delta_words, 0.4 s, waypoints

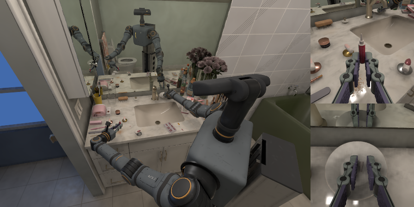R 136 836 1208, -17 58 80, 98 0 21, 16. L -232 766 701, 37 26 89, 92 0 -38, 9. Camera 865, 2 62 78, 100 -4 0

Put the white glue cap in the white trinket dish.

R right 3 up 53 near 13 tipaway 0 open 12 L right 0 tipaway 0 close 8
